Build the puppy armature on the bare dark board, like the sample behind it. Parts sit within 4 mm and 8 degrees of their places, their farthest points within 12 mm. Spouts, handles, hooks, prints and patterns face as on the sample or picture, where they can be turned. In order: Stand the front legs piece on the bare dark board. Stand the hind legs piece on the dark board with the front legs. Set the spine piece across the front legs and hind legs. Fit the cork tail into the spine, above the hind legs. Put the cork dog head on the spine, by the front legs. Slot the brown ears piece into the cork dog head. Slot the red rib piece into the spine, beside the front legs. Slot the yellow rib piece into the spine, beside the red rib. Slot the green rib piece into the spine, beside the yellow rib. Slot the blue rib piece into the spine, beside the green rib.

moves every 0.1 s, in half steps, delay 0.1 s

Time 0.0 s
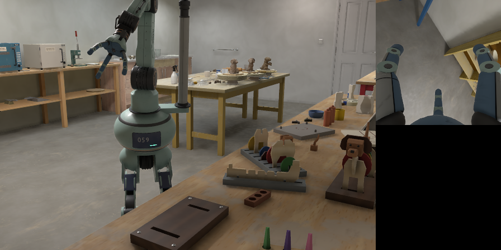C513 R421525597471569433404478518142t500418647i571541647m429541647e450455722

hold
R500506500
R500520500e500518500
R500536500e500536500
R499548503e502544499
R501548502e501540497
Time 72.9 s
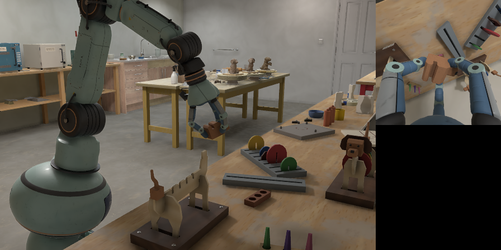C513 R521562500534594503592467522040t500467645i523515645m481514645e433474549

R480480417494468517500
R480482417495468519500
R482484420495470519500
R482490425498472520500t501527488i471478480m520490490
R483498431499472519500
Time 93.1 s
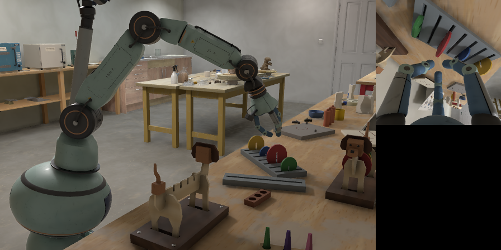C513 R577578555544589513472500596020t500482647i516509647m484509647e468491550

hold
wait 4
R500504500
R502512499
R503520501
R503528501
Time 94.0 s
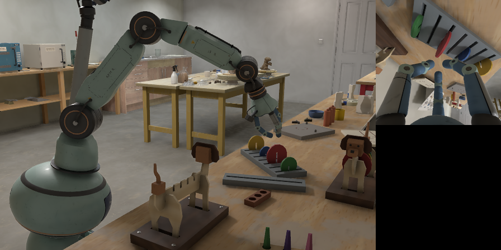C513 R578580555544589513472500596020t500482647i516509647m484509647e469492550

R502534499
R500536500
R500534500t500505500i495497500m504498500
R500524500
R500516500t500505500i495497500m504498500
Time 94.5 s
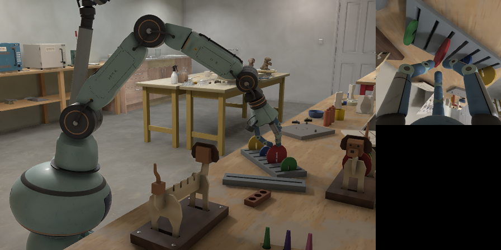C513 R578588555544589513472500596018t500483647i515509647m485509647e471494550

R500508500t500505500i495497500m505497500
R500504500t500501500i495497500
R500502500501500502500i500500499m505497500
Rt500499499i501500499m506496499
Rm506496499
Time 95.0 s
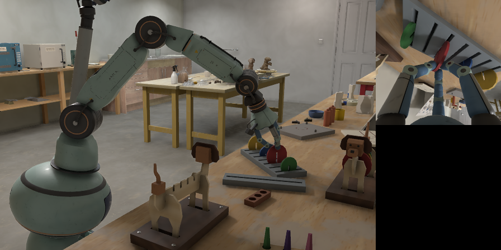C513 R578591555544589513472500596008t500486647i509506647m491506648e472495550

Rt500508497i491494496m508494495
Rt500519490i479487486m518488485
R500496500t500527483i470482475m527483474
R499488498t500528482i470482473m529482472
R498478497
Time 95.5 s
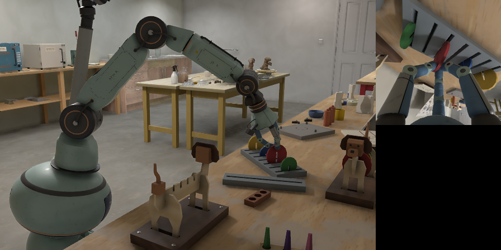C513 R578590555544589513472500596001t500488646i506504645m495504646e472495550

R492468491500502500500t500526483
R483460480499506498500i472482474
R469456462497510499500
R457456449497514502500
R448456438497518502500
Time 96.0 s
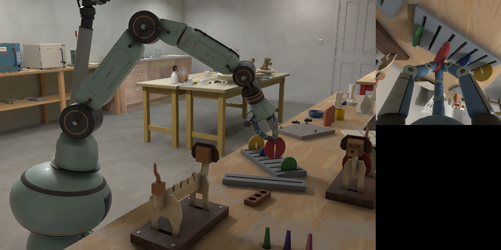C513 R574582550545589510476501597000t500489646i505505645m495504646e466490549

R444456431496520500500
R442456427496520500500
R442458427497520502500
R442458427497522502500
R440458428497522502500
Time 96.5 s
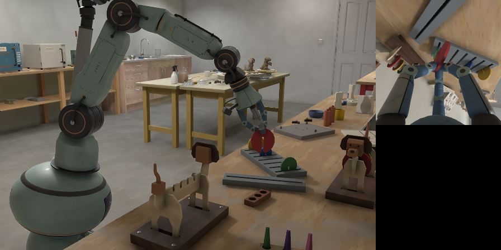C513 R558568529545589499496504600000t500489646i505505645m495504646e448479548

R439458427498520501500
R441458426497520499500
R442458427497520499500
R442456427498520501500
R442456427498520501500
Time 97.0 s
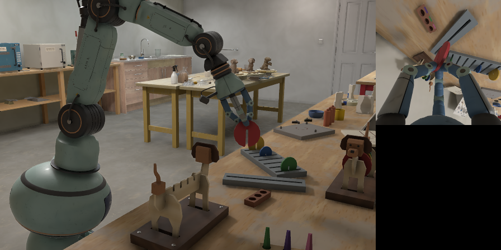C513 R543558511545589489513505599000t500489646i505505645m495504646e437475549

R442458427498520501500
R442458427500520500500
R442458427500520500500
R442460427500520500500
R441462426500520500500
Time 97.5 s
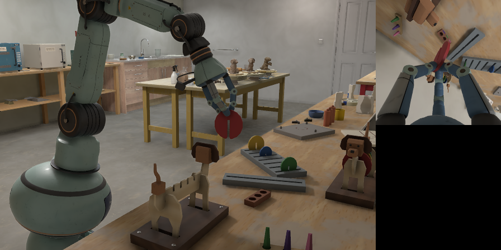C513 R525545488542589481533505594000t500489646i505505645m495504646e429473552

R443474426500520500500
R445492430501518502500
R449520437501518502500
R456546444500516500500
R466564457500512500500
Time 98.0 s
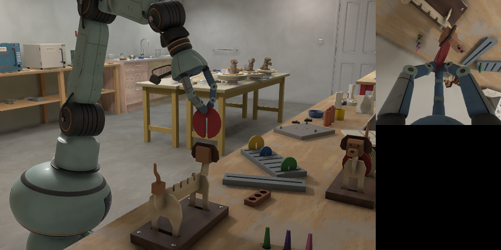C513 R511542471539589476547503588000t500489646i505505645m495504646e429473551

R474568467500508500500
R481556476500506500500
R487540485500506500500
R492524491
R496510498
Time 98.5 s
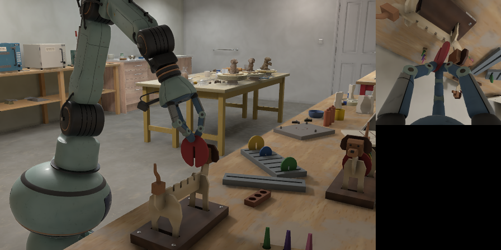C513 R505557462537589473554502584000t500489646i505505645m495504646e433474547

hold
R500500500
hold
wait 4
R500504500499500503500
R501506502
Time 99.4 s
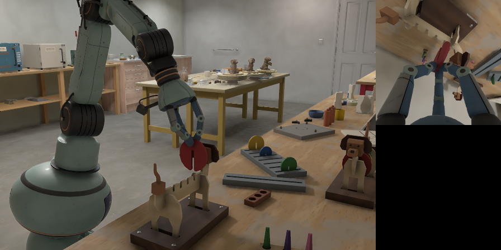C513 R504559461537589473555503584000t500489646i505505645m495504646e433474546

R503510501498500501500
R503516501
R500524500
R500528500
R500532500
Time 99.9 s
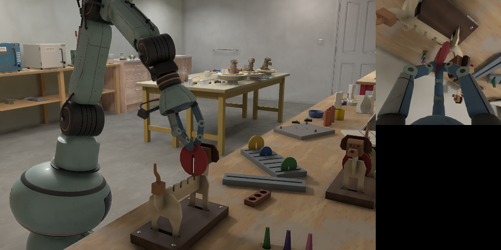C513 R504563461536589472555504584000t500489646i505505645m495504646e434475545

R498536501
R497540499
R499540498
R498536497
R495530496
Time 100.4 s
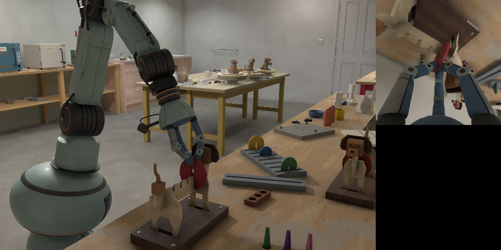C513 R504572461536589472555504583000t500489646i505505645m495504646e436475542

R494524494501500497500
R494520494502500496500
R495520496502500496500
R495520496
R496516498502500499500
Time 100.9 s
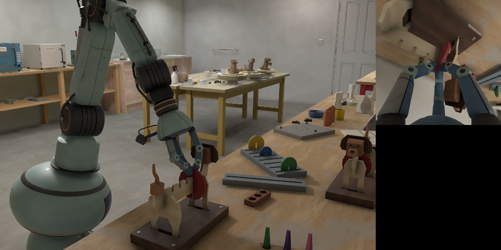C513 R503578460538588473555502584000t500489646i505505645m495505646e438476539

R499518498
R499518498
hold
R500516500
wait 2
R500508500t500513493i485489489m516489488
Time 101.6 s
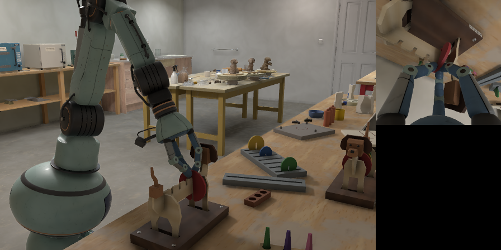C513 R503579460539588472555502584000t500490645i505506645m495505646e438476539

R500502500501500502500t500499500i499500500m501500500
R500500500500500500500t500498500i502501500m498501500
Rt500496500i503502500m497502500
R500496500t500494500i506502500m493503500
R501490502t500493501i507502501m492503500
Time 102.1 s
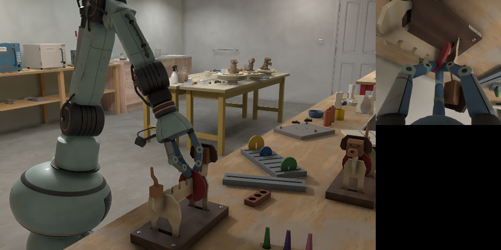C513 R503578460539588473555502584010t500485646i509508645m491508646e438476539

R501474502t500496501i507501501m493502500
R502458503t500500501
R503440510500498500500
R507430517500496500500t500501500
R516428532501494502500m500499500
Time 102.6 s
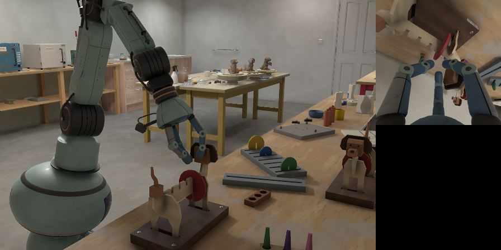C513 R504567462539588473554502584020t500482647i515509646m484510646e435475543

R525434550501490502500
R534454566501488502500
R539476579501486502500
R544496588503482501500
R543512591503482501500
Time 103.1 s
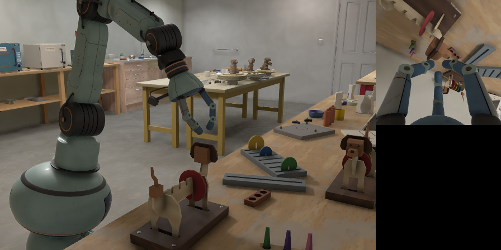C513 R512555479540589478545502589020t500482647i515509646m484509646e428473552

R545520594503482501500
R547520593502482499500
R547522593502480499500
R544522592503482501500
R544522592503482501500
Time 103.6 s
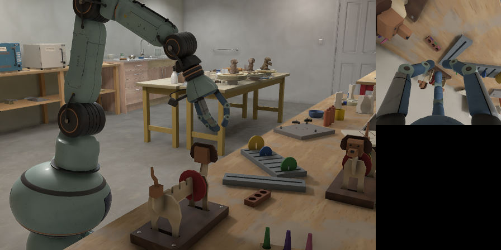C513 R525561508543589486528501596020t500482647i515509646m484509646e426473553

R546522591502482499500
R546522591502482499500
R546522591502482499500
R544522592502482499500
R544522592502482499500
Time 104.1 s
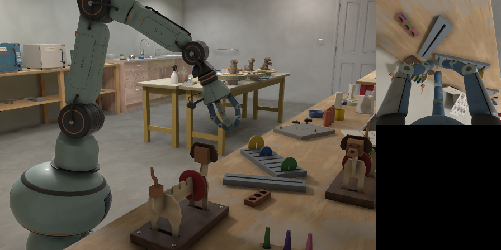C513 R538567533544589494512501599020t500482647i515509646m484509646e431474552

R544522592502482499500
R547522593502482499500
R547520593502482499500
R544522592502482499500
R544522592502482499500
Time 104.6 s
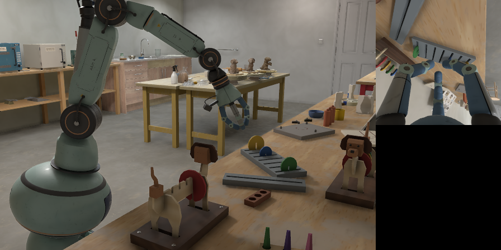C513 R549572557545589501497501600020t500482647i515509646m484509646e441476552

R546522591502482499500
R545522590502482499500
R543522591501482497500
R542520584501484497500
R537516576501484497500
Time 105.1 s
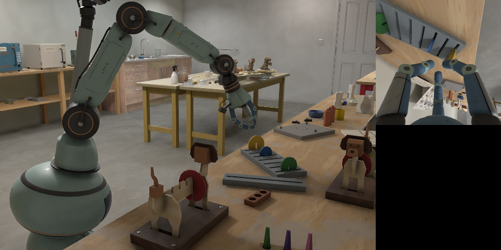C513 R560578582545589508480501598020t500482647i515509646m484509646e455483558

R529512557502488499500
R519510540502492499500
R511506523
R506502510501498497500
hold
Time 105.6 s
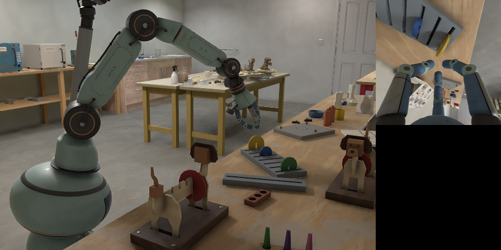C513 R566581595544589512473500596020t500482647i515509646m484509646e462488563

hold
hold
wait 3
R500504500
R502512499501500502500
R502522499
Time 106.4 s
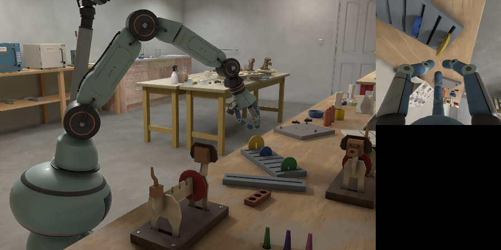C513 R566581595545588513472500596020t500482647i515509646m484509646e462488563

R502530499
R502536499502500499500
R500536500
R500532500t500505500i496498500m504498500
R500524500
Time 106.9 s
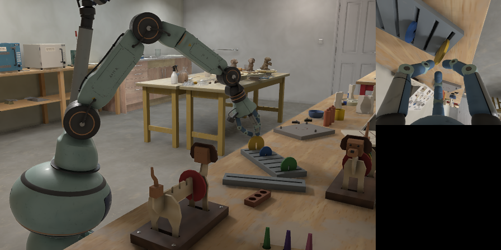C513 R567589594545588514472499596020t500482647i515509646m484509646e466491563

R500516500t500505500i496498500m504498500
R499508498t500505500i496497500m504498500
Rt500500499i496497500m504497500
R500502500t500499500i500499500m504497500
Rm505497499
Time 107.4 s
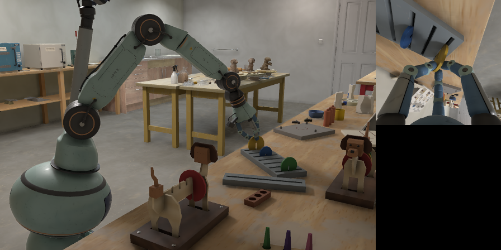C513 R567593594545588514472499596009t500487647i510506647m490506647e467492564

Rt500506498i494496497m506496497
Rt500517491i481489488m517490488
R500498500t500525484i471483477m525484478
Rt500527482i472482475m527482475
R500492500
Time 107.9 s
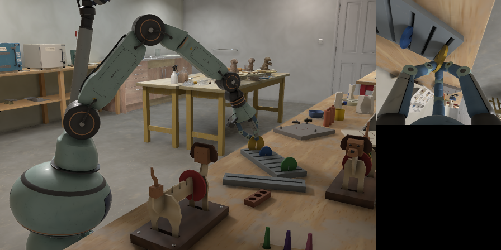C513 R567593594545588514472499596001t500489646i505505645m495505645e467492564

R499482498i472482474m528482474
R495472491
R491464480499504503500
R481458463499508503500
R470456441499510503500
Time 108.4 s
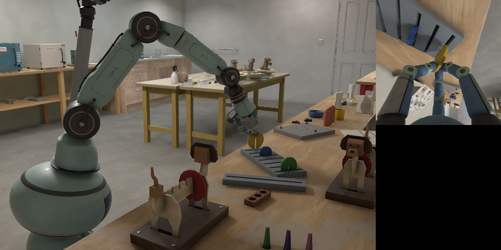C513 R565586591544589512474499597000t500489646i505505645m495505645e462488561

R462460423499514503500
R457462414499516503500
R454462409499516503500
R453464407499516503500
R453464407499518503500
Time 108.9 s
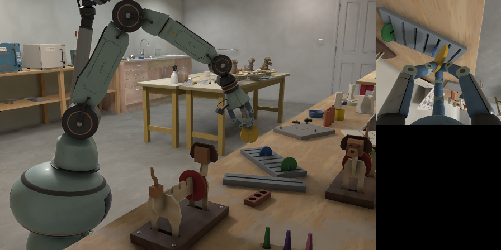C513 R554576569544589507487499599000t500489646i505505645m495505645e447479554

R454464409499518503500
R456464408499518503500
R456464408499518503500
R455462406498518501500
R453464407497516502500
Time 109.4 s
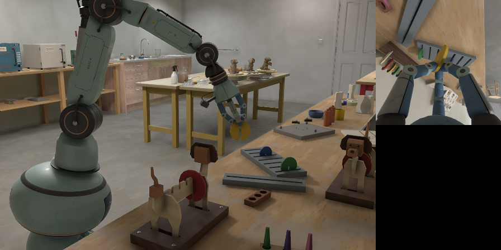C513 R543567546543590501502498600000t500489646i505505645m495505645e436475552

R454464409497516502500
R456464408498518501500
R456464408498518501500
R456464408498518501500
R456464408498518501500
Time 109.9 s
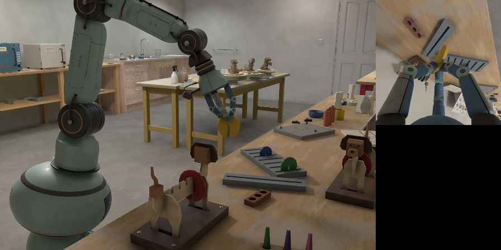C513 R531556520543590493517499598000t500489646i505505645m495505645e426473553

R455464406498518501500
R455464406497518499500
R456464408497516499500
R454466409497516499500
R455466406497518499500
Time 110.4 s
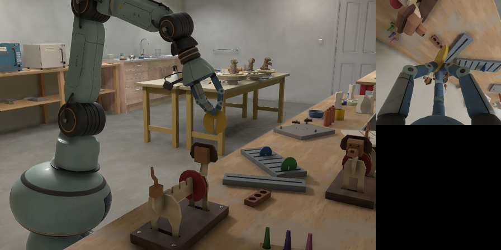C513 R517545492542590485534500594000t500489646i505505645m495505645e424473555

R457476409497518499500
R457492409499518498500
R459520417499516498500
R464544426496514498500
R470562436496512498500
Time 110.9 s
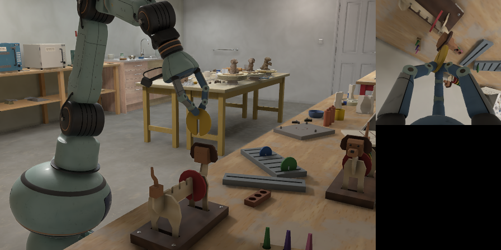C513 R506543470541589479547499588000t500489646i505505645m495505645e429473552

R472572444499510498500
R478564457499508498500
R483546471497506499500
R490530483498504501500
R495514491
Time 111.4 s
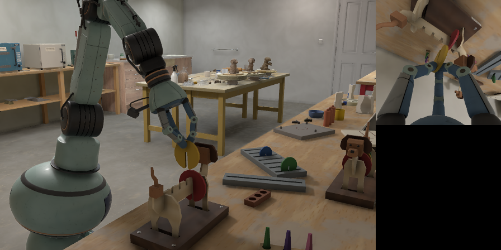C513 R500559456540588474554500584000t500489646i505505645m495505645e434475544

R498506497
hold
hold
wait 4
R500502500
R500506500
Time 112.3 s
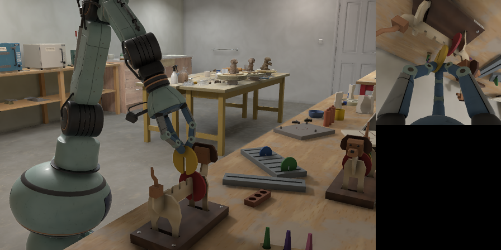C513 R499561454540588474555500583000t500489646i505505645m495505645e434475542

R500510500500502500500
R500514500
R500518500
R500526500
R500530500
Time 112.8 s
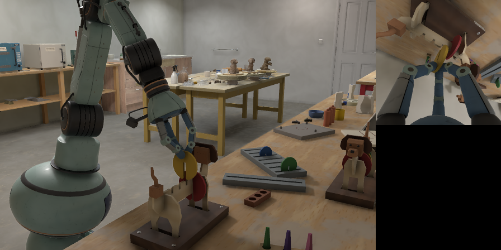C513 R499565454539588473556500583000t500489646i505505645m495505645e435475542

R500534500498500501500
R500538500
R502538499
R502534499t500525484
R502528499501498502500
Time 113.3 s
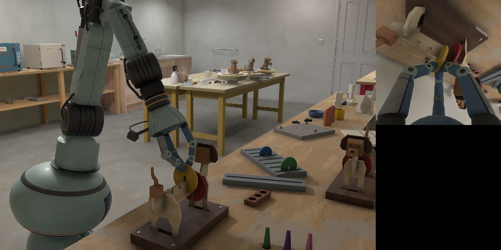C513 R499574454539588473556501583000t500489646i505505645m495505645e437476539

R502526499504498502500
R502524499504498502500
R502520499
R501518502501500502500
R501518502
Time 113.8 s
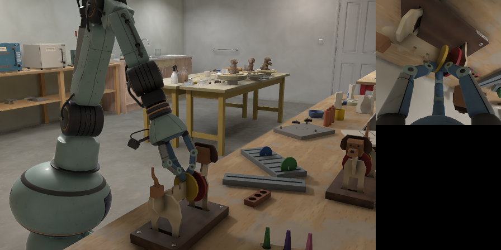C513 R499578454538589474555501584000t500489645i505505645m495505645e439477536

hold
R501518502
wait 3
R500510500503500501500t500513493i485490489m515490489
R500502500500500500500t500499500i499500500m501500500
R500500500t500498500i502501500m498501500
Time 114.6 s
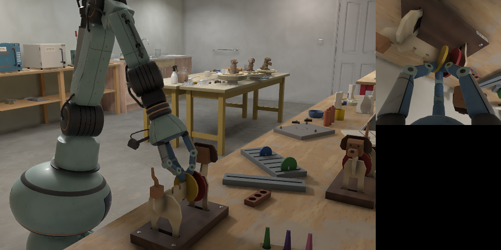C513 R499578454538589473555502583001t500489645i505505645m494505645e439477536

Rt500497500i502501500m498501500
R501494497
R500486500
R500478500501500502500
R500472500502500503500
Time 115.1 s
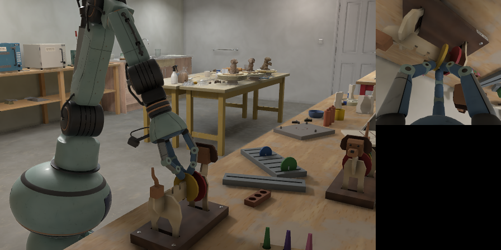C513 R499576454538589473555502583008t500485646i507507645m492507646e439477537

R502476496507500508500i501501500m499500500
R503484494513500515500t500501500i504501500m496501500
R503492489519500524500t500500501i505501501m496501501
R503498489520500530500m496501501
R503500489520500530500t500499501i503500501
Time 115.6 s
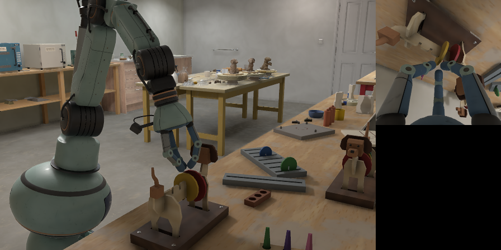C513 R499572453525596484555500584011t500486646i511507646m489507646e441478534

R503500489521500527500t500499500
R503502489519500524500
R502506492515500521500
R502512496510500513500
R500516500
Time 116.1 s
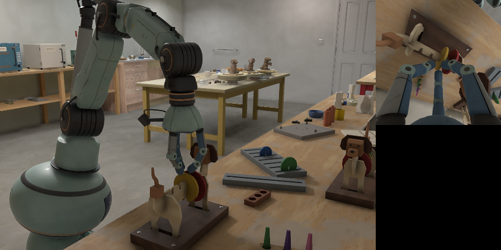C513 R499574451501600500555500584014t500485646i513507646m487508646e451486520

R499514503
R501512502500500500500
R501512502i501501501
R500510500
Rm499501501
hold
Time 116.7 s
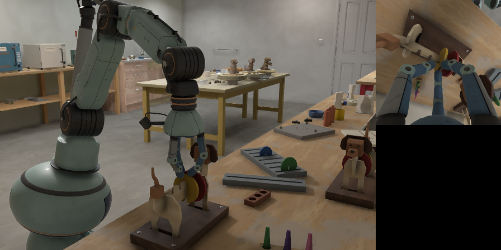C513 R499575451501600500555499584014t500485646i513507646m487507646e451486520

hold
R500504500i501502502
R501496502
R506484506499498498500
R512468514497496495500t500497500i502501500m498502500
R523450524492494491500m498501500
R532436535489490485500t500498500i501500499
